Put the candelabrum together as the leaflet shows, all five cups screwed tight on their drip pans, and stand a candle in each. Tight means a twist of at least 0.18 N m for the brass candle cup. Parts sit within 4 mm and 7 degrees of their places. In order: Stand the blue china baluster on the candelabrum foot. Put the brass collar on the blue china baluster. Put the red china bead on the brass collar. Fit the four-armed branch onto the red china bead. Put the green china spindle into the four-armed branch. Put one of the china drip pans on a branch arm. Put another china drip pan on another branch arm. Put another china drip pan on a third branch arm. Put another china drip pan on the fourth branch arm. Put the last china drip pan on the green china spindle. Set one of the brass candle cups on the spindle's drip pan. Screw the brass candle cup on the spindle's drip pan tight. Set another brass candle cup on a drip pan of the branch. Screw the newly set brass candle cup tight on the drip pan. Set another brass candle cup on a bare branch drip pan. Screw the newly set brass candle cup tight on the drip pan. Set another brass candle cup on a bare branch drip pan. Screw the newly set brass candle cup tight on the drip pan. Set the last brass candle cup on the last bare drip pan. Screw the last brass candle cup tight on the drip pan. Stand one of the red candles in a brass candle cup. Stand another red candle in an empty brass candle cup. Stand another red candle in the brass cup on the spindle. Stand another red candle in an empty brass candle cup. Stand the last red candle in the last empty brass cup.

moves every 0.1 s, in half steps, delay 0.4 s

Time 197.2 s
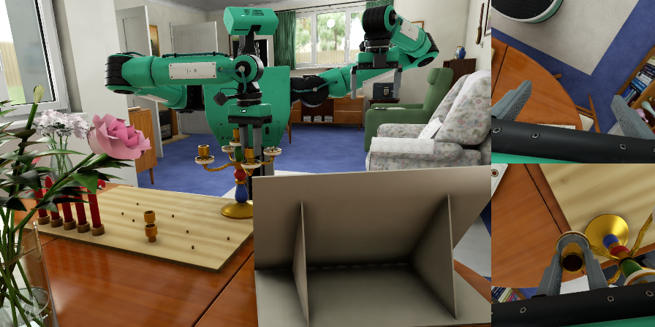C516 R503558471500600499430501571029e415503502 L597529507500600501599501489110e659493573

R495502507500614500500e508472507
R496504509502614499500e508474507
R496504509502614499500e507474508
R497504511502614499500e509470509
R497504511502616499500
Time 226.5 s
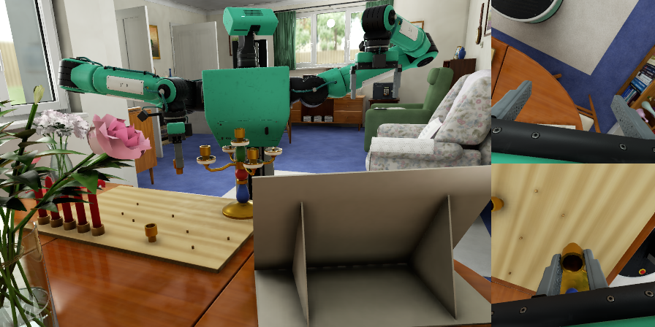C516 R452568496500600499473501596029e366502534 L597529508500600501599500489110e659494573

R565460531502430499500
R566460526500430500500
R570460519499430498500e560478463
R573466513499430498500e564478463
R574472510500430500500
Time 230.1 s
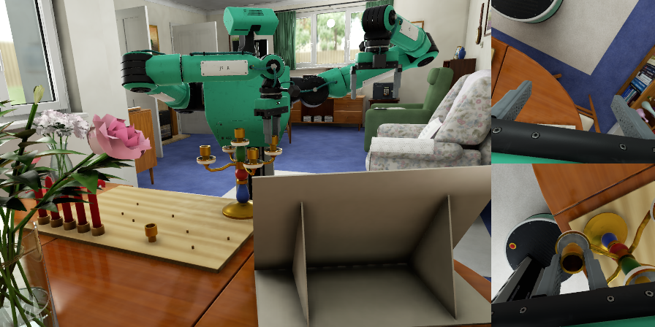C516 R520557504499600500436500423029e427502499 L597529507500600501599500489110e659493573

R498502501500596500500e502472508
R496502502500618500500
R496502500500620500500e499462512
R496502500500620500500
R496502500500620500500e502460512
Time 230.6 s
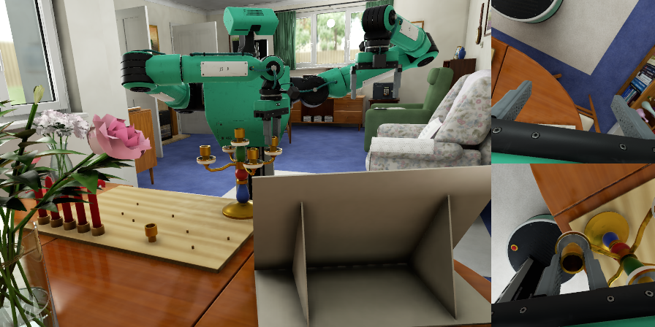C516 R520558504500600500434500425029e427501500 L597529508500600501599500489110e659493573

R494502501500620500500
R493502499500622500500e502458517
R491502500500622500500
R491502500500620500500e506454519
R492502502500620500500e510450522
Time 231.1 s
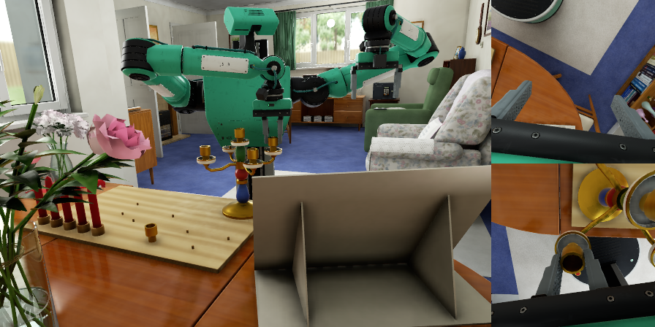C516 R520558504500600500405500531029e427493502 L597529508500600501599501489110e659493573

R491504500501620502500e512452523
R491504500501620502500e514452526
R491502500501620502500e515450528
R492502502501620502500e518450529
R492502502500620500500e522448532
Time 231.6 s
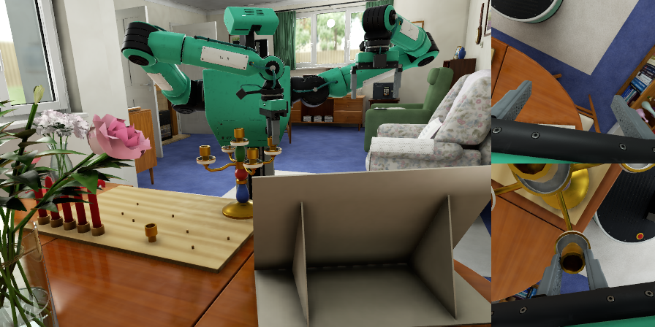C516 R521558504501600500483500599029e429482507 L597529508500600501599500489110e659493573

R493502504500620500500e523448535
R493502504502620499500e527448538
R494502506502620499500e531448540
R496502505502620499500e534450543
R498502505502620499500
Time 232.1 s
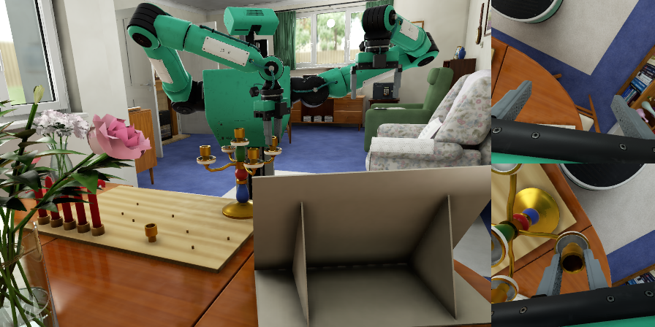C516 R520558504501600500580500560029e434469514 L597529507500600501599500489110e659493573

R498502505502620499500e532464537
R500502504500620500500e519480522
R500502504500612500511e512488514
R501502502500572500500
hold
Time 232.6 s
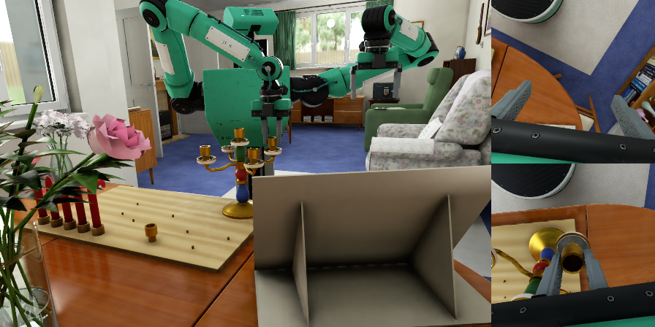C516 R519558504500600500590500457029e442456524 L597529507500600501599500489110e659493573

hold
R496500502499492498500
R496502502499452498500
R497502504500408500500e462538459
R498502501500384500500
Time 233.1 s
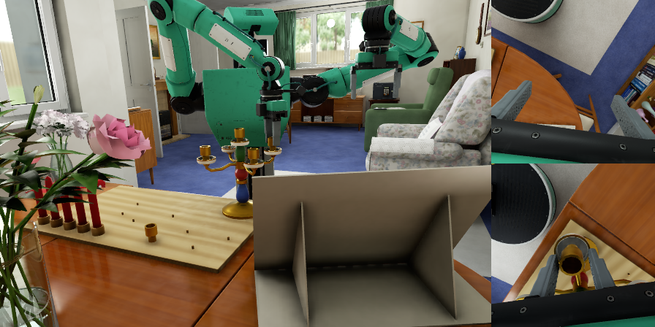C516 R520558504499600500536500407040e446453528 L597529508500600501599500489110e659493573

R498502501500382500500e463550456
R498502501500382500500
R499502503498382501500e474548464
R497502504498380501500
R497502504500380500500e479548470
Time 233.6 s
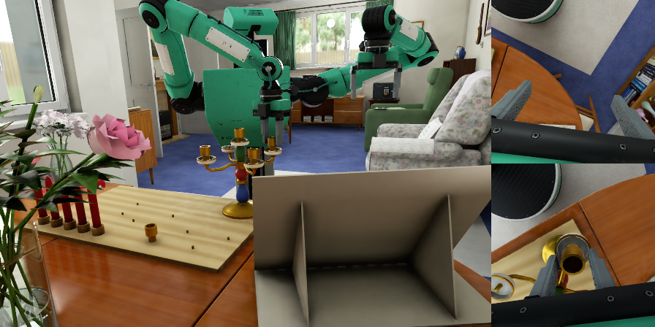C516 R520558504500600500580500440040e439459521 L597529507500600501599500489110e659493573

R498502501500382500500
R498502501498382501500e484544475
R497502504498380501500
R497502504500380500500e491542480
R498502501500380500500
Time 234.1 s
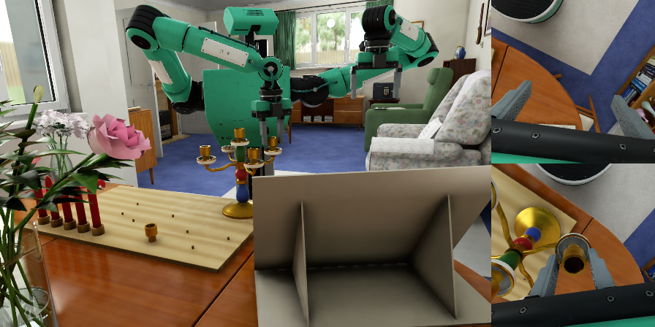C516 R520558504500600500590500544040e432473512 L597529507500600501599500489110e659493573

R498502501498382501500e493538483
R498502501498382501500
R499502503500382500500e497536486
R499502503500380500500
R499502503498380501500e499528489
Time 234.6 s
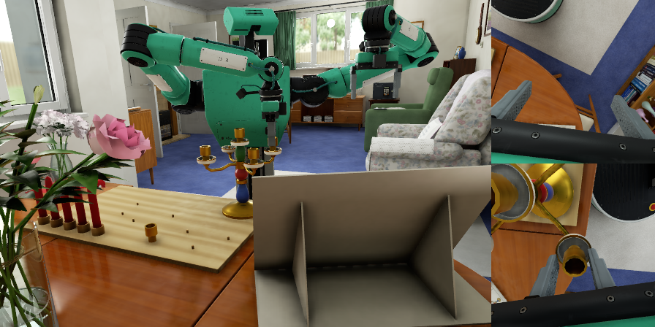C516 R520558504500600501503499600040e428485505 L597529507500600501599500489110e659493573

R497502504498380501500
R499502503500382500500e498528492
R496502502500382500500
R498502501500380500500e501526493
R498500501500380500500
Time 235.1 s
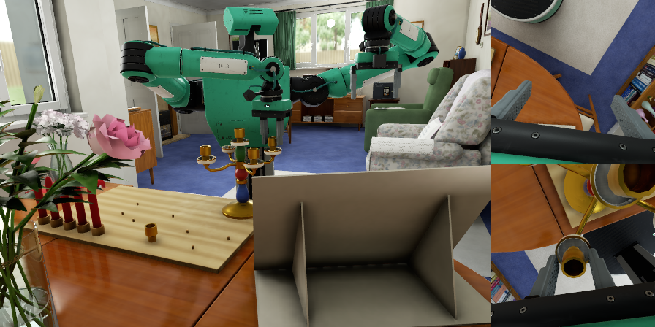C516 R520558504500600500413500549040e427496501 L597529507500600501599500489110e659493573

R499502503500388500477
R499502503499428498500e501512497
hold
hold
hold
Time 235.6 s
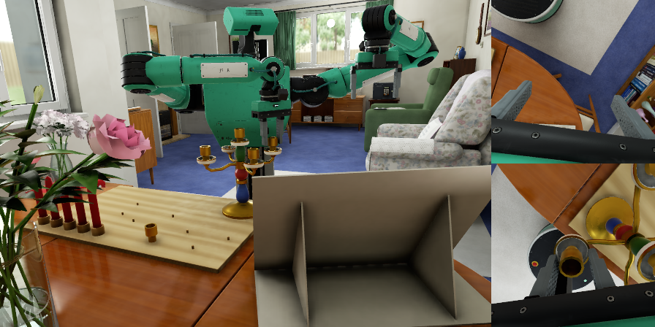C516 R520558504499600500416500445040e427504499 L597529507500600501599500489110e659493573

hold
R496502500500550500500
R496502500500598500500e501474506
R496502500500618500500
R496502500500622500500e500466509
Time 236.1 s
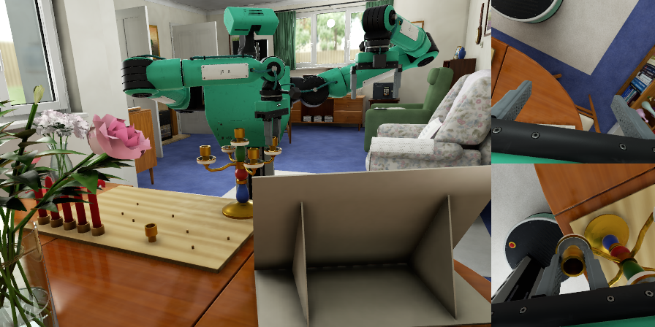C516 R520558504500600500438500422030e427506499 L597529508500600501599500489110e659493573

R496502500500624500500
R496502500500624500500e501462511
R496502500500622500500
R496502500500622500500e503458514
R497502499500622500500
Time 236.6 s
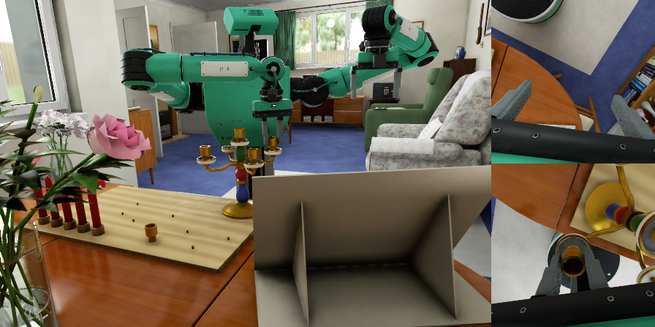C516 R520558504500600500401500486030e427501500 L597529508500600501599500489110e659493573

R497502499500624500500e504456516
R497502499500622500500
R497502499500624500500e508454519
R497502499500622500500
R497502499500622500500e512450523
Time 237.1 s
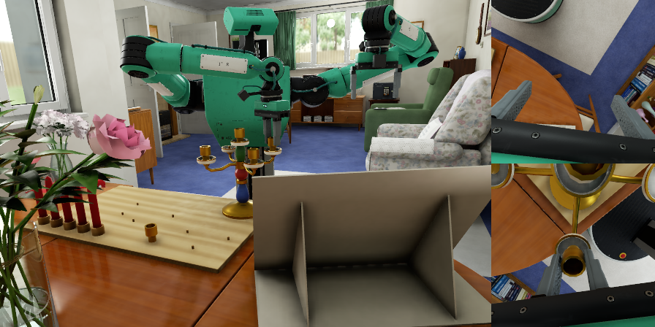C516 R520558504500600500451500587030e427492503 L597529508500600501599500489110e659493573

R497502499500624500500
R497502499500624500500e517448527
R497502499500622500500
R497502499500622500500e522448532
R497500499500624500500e524444537
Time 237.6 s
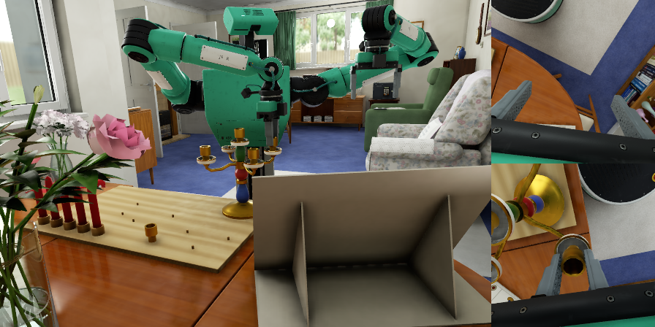C516 R520559504500600500555500584030e429481507 L597529508500600501599500489110e659493573

R496500497500624500500
R496500497500622500500e531446540
R496500497500622500500
R497500499498622501500e540444549
R497500499498616501510
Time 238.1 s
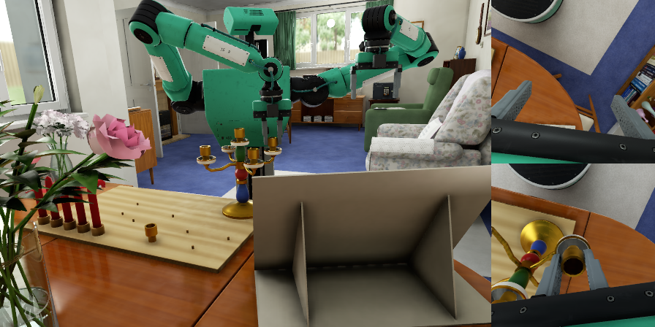C516 R520559504500600500600500500030e434468515 L597529508500600501599500489110e659493573

R497500499498576501500
hold
hold
R496502502500494500500e499498503
R496502502500452500500e485514485
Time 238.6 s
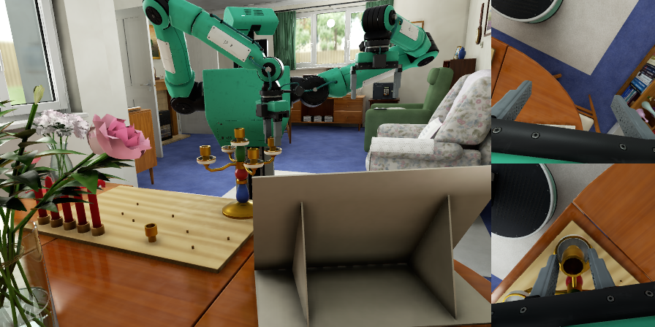C516 R520559504500600500549500413040e443456525 L597529507500600501599500489110e659493573

R498502501500408500500
R498502501500386500500e460548456
R498502501500382500500
R499500503497380499500e467550461
R499502503497380499500
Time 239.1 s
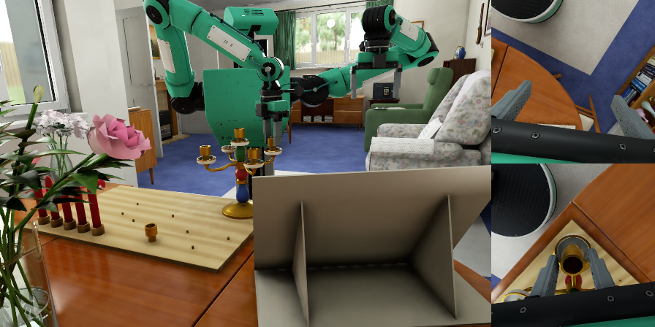C516 R520559504500600500557500418040e443455525 L597529508500600501599501489110e659493573

R496502502500382500500e477548469
R496502502501382502500
R499500503500382500500e483546473
R499502503500380500500
R499502503498380501500e489542479
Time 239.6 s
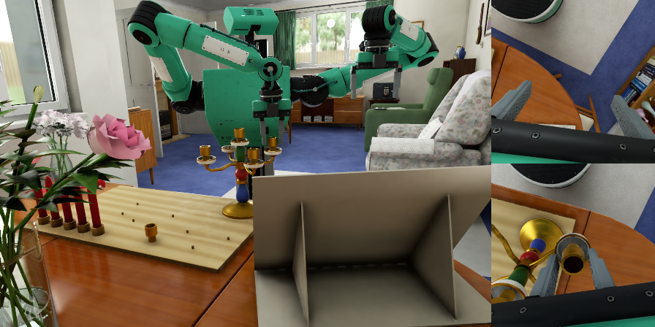C516 R520559504501600500599500513040e434469514 L597529508500600501599500489110e659493573

R498504501498380501500
R498502501500382500500e493538483
R498502501500382500500
R499500503500382500500e492534486
R497502504500380500500
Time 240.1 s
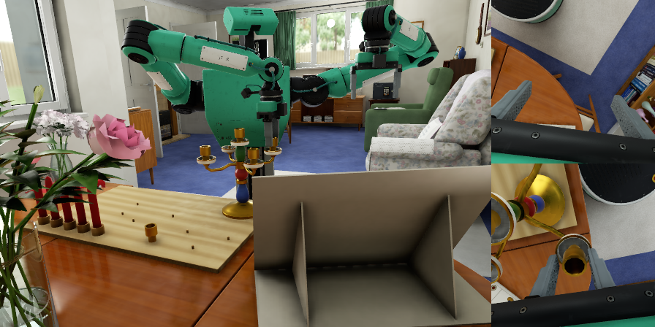C516 R520559504500600500545500589040e429482507 L597529507500600501599500489110e659493573

R497502504500380500500e496532488
R498502501499380498500
R498502501497382499500e500528491
R499502503498380501500
R499502503500380500500e502528492
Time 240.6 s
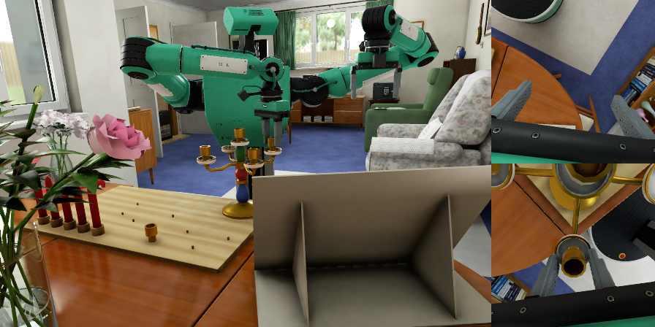C516 R520558504500600501433499574040e427493502 L597529507500600501599500489110e659493573

R499502503500380500500
R496502502500382500500e502522495
R499502503500388500477
R498502501499428498500
hold
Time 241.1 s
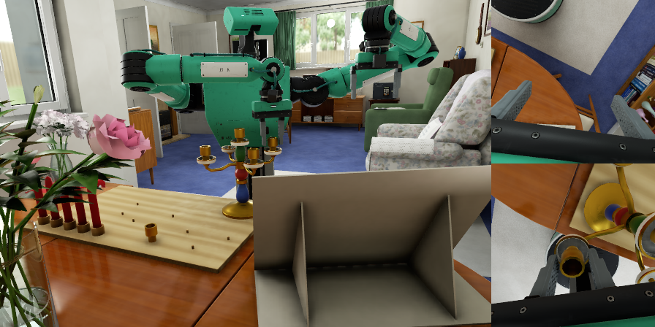C516 R520559504500600500403500475040e427501500 L597529507500600501599500489110e659493573

hold
hold
hold
R496502500500550500500e500480504
R496502500500598500500
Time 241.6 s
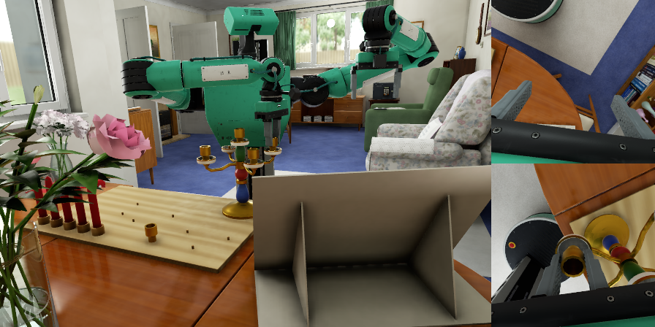C516 R520559504500600500438500422030e427507498 L597529508500600501599501489110e659493573

R496500500500620500500
R496500500500622500500e500466509
R496500500500622500500
R496500500500622500500e501460511
R496500500500622500500
R496500500500622500500e505460513
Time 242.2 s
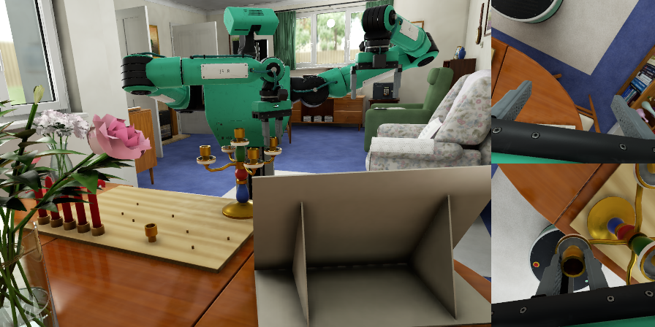C516 R520559504500600500406500466030e427503499 L597529508500600501599500489110e659493573

R496500500500622500500
R496500500500622500500e507456517
R497500499501624502500
R497500499501624502500e510452518
R497500499500622500500
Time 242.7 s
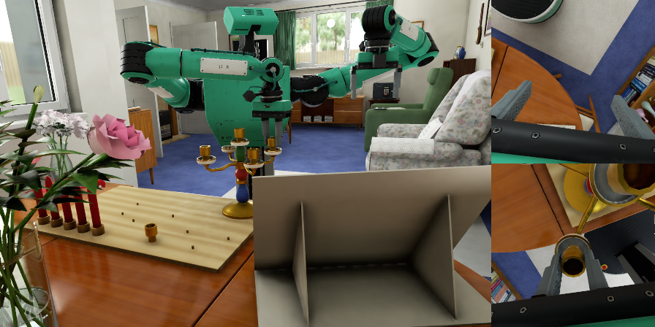C516 R520559504500600500426500567030e427495502 L597529508500600501599500489110e659493573

R497500499500622500500e510450522
R497500499500624500500
R497500499500622500500e514448526
R497500499500622500500
R497500499500622500500e520446532
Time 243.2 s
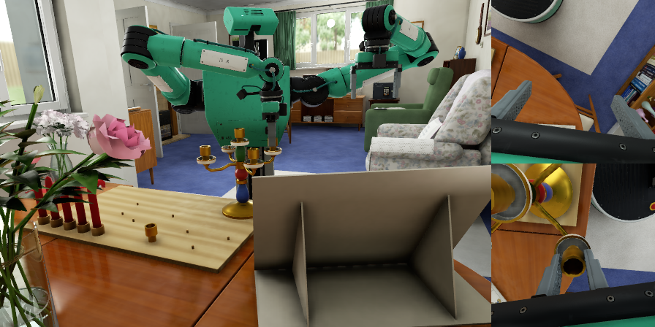C516 R520559504500600500525500597030e429485506 L597529508500600501599500489110e659493573

R497500499500624500500
R497500499498622501500e524446537
R497500499498622501500e529444541
R497500499498624501500
R497500499498624501500e536444546
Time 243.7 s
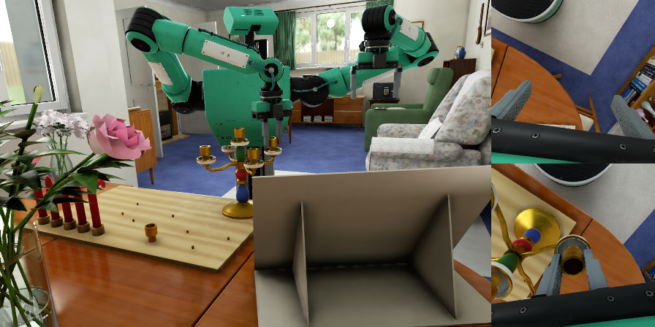C516 R520559504500600501597500522030e433472512 L597529508500600501599500489110e659493573

R497500499498614501511
R497500499498572501500
R496500502500528500500
R496500502
R496500502500492500500e500498504
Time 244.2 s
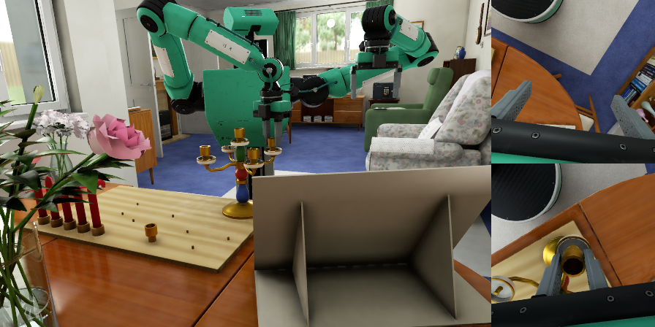C516 R520559504500600500564500423029e440459522 L597529507500600501599500489110e659493573

R499502503498452501500e486514487
R499502503497408499500e470534466
R498502501499386498500
R497502499500382500500e464550458
R498502501498380501500
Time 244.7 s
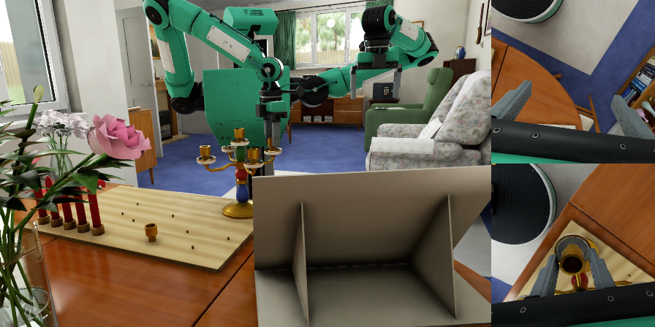C516 R519559504500600501538501408041e443455525 L597529507500600501599500489110e659493573

R499502503498380501500e475550466
R499502503500382500500
R499502503500382500500e480546472
R496502502500380500500
R496500502498380501500e486542478
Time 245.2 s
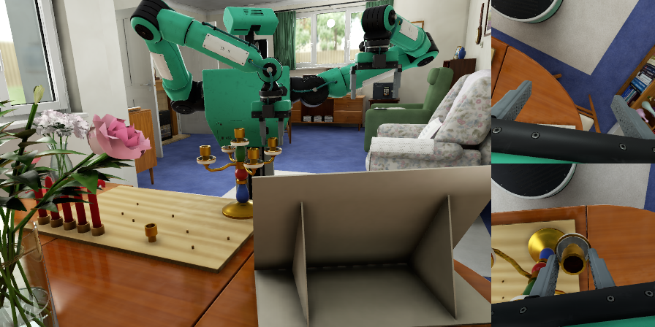C516 R520559504500600500598500480041e435467515 L597529507500600501599500489110e659493573

R499502503498382501500
R499502503498382501500e492540481
R499502503500380500500
R498502501500382500500e494536485
R498502501500382500500
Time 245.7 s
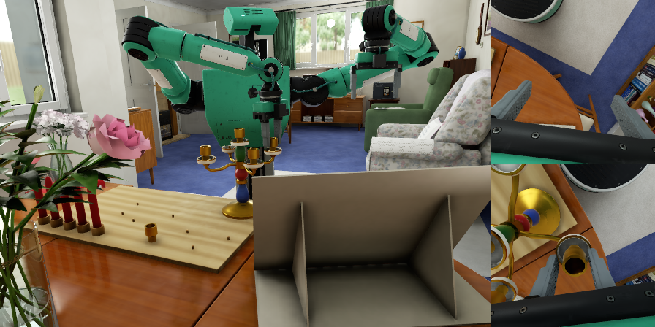C516 R519559504500600500563500578041e429480508 L597529507500600501599500489110e659493573

R499502503498380501500e498532488
R497502504498380501500
R497502504500380500500e500530491
R498502501500382500500
R498502501500380500500e501526493
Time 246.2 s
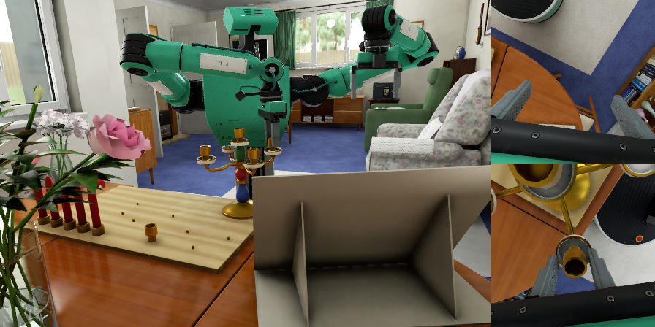C516 R520559504500600501461500592041e427491503 L597529507500600501599500489110e659493573

R499502503500380500500
R499502503499382498500
R499502503499382498500e499524494
R498500501498388501477
R497500504498428501500
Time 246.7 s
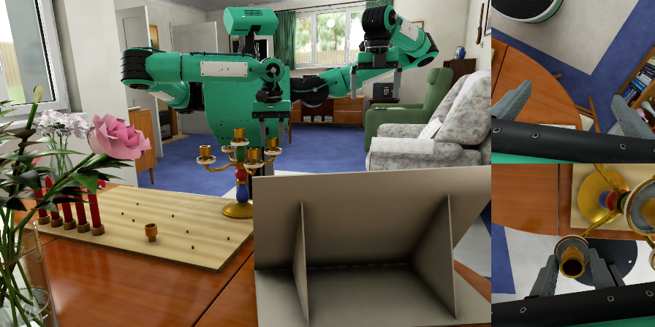C516 R520559504500600501400500507041e427500500 L597529507500600501599500489110e659493573

R499502503
R496502500500496500500
hold
hold
R496502500500550500500
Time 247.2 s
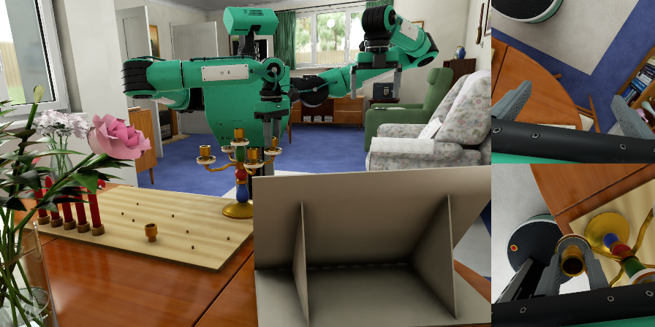C516 R520559504500600500436500423030e427507498 L597529508500600501599500489110e659493573

R496502500500598500500e498474505
R496502500500618500500
R496502500500620500500e500464509
R496502500500620500500
R496502500500616500500e503466510
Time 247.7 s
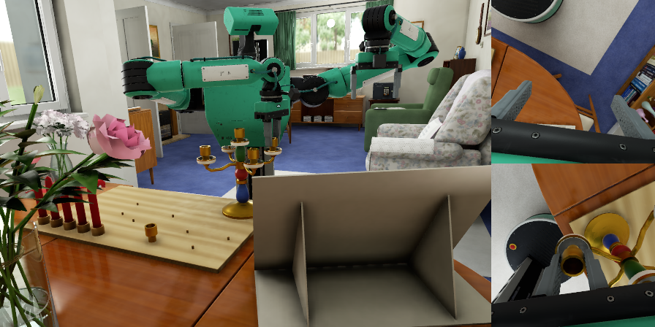C516 R520559504500600500436500423030e427507498 L597529508500600501599500489110e659493573

R496502500500588500500
R496502500500560500500
R496502500500546500500
R496502500500542500500e501480506
R496502500500542500500
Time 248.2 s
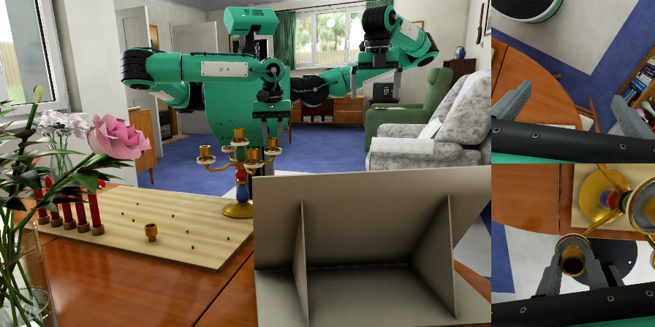C516 R520559504500600500404500527030e427499500 L597529508500600501599500489110e659493573

R496502500500546500500
R496502500500574500500
R496502500500602500500e505464513
R496502500501618502500
R496502500501616502500e509456516
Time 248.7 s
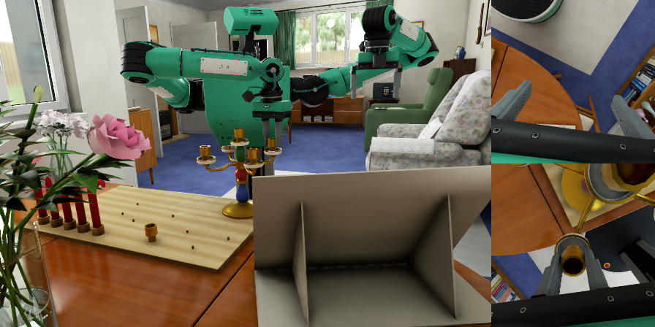C516 R520559504500600501422500562030e427495501 L597529507500600501599500489110e659493573

R496502500501590502500
R496502500501560502500
R496502500500544500500
R496502500500542500500
R496502500500542500500
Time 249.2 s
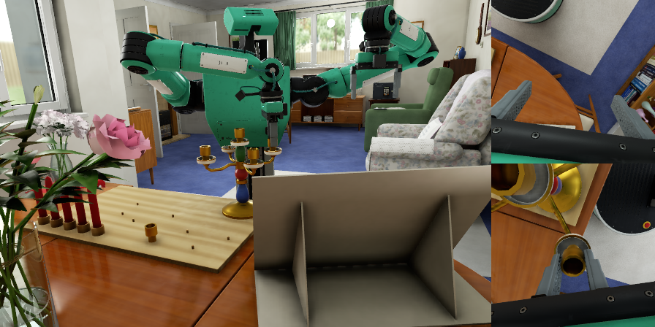C516 R520559504501600500500500600030e428488504 L597529508500600501599500489110e659493573

R496502500500542500500e506478511
R496500500501542502500
R496500500501542502500
R496500500500542500500
R496500500500544500500
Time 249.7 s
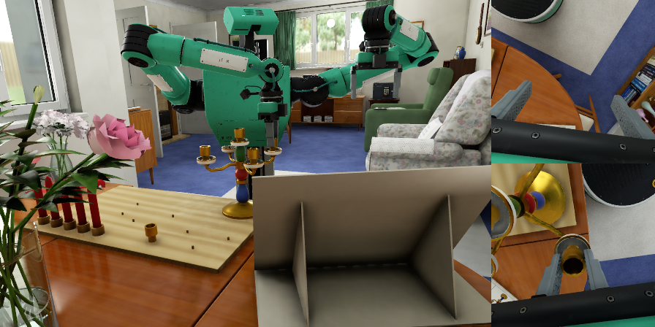C516 R520559504501600500542500591030e429484506 L597529508500600501599500489110e659493573

R496500500500544500500e507478512
R496500500500542500500
R496500500500542500500
R496500500500544500500
R496500500500544500500
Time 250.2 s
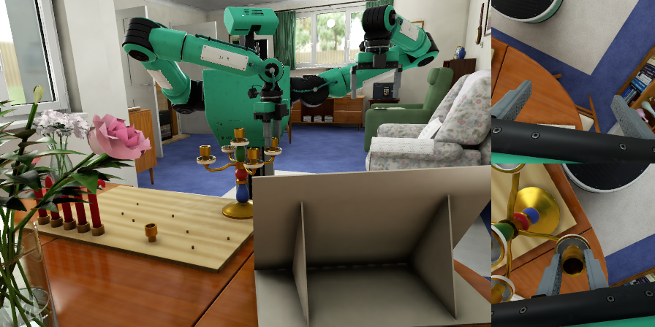C516 R520559504500600500569500572030e430480508 L597529507500600501599500489110e659493573

R496500500500542500500e508478511
R496500500500542500500
R496500500500544500500
R496500500500544500500
R496500500500542500500
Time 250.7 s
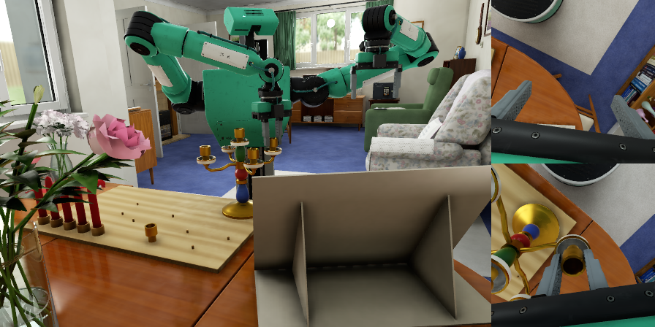C516 R520559504500600500592500539030e431476510 L597529508500600501599500489110e659493573

R496500500500542500500e509476516
R496500500500542500500
R496500502500532500500
R496500502500522500500
R496502502500498500500
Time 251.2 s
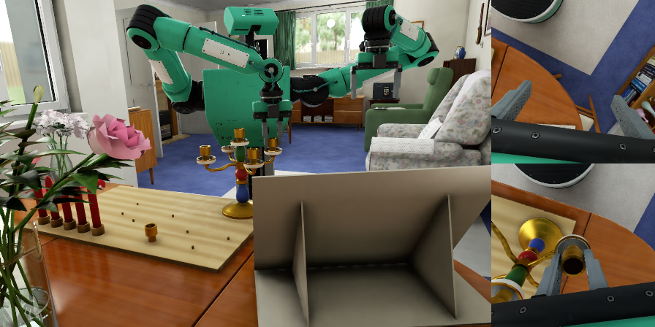C516 R520559504500600500600500503030e433471512 L597529508500600501599500489110e659493573

hold
hold
hold
hold
R496502502500520500500
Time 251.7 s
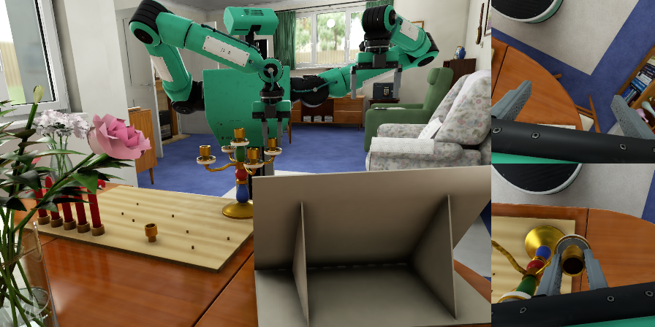C516 R520559504500600500599500483029e434469514 L597529507500600501599500489110e659493573

R498502501500536500500
R498502501500530500500
hold
hold
R496500502500502500517
hold
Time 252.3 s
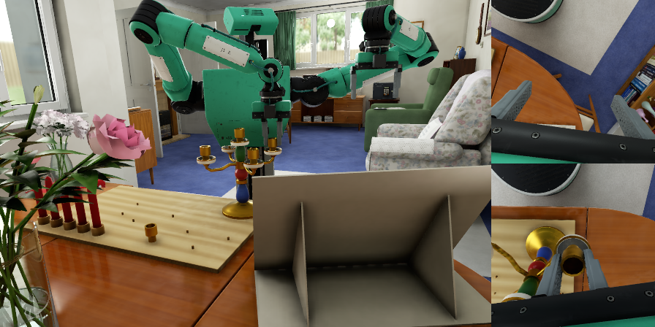C516 R520559504500600500597500474029e435468515 L597529507500600501599500489110e659493573

hold
R499502503
hold
hold
hold
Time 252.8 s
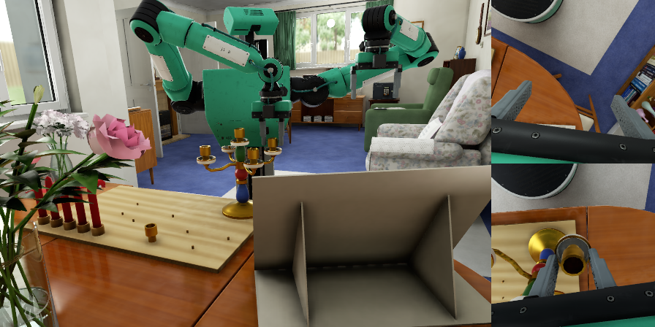C516 R520559504500600500595500469047e435467515 L597529507500600501599500489110e659493573

R497476499499498498500e492486511
R493452492499494498500
R480440472499480498500
R468444449500464500500
R457456428500454500500
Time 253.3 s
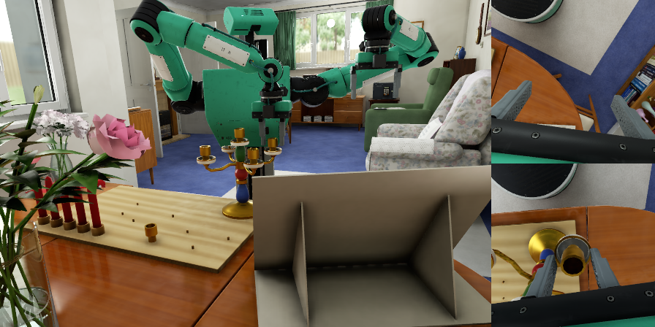C516 R520559504500600501595500469046e435467515 L597529507500600501599500489110e659493573

R453472421500446500500e458532486
R446488420498442501500e460536485
R442496422498438501500e459540483
R437502425498438501500e459542483
R435506426498438501500e463542486
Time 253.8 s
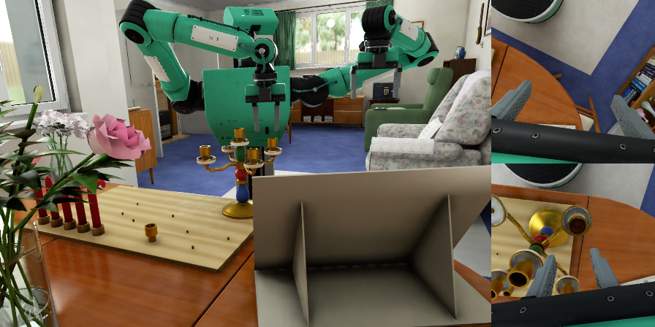C516 R515547496501600500599499487046e426469515 L597529508500600501599500489110e659493573

R432516432498438501500e462542489
R429528440500438500500e461544491
R427546453500442500500e458546493
R427560466498446501500e455546497
R427566474498448501500e453546501
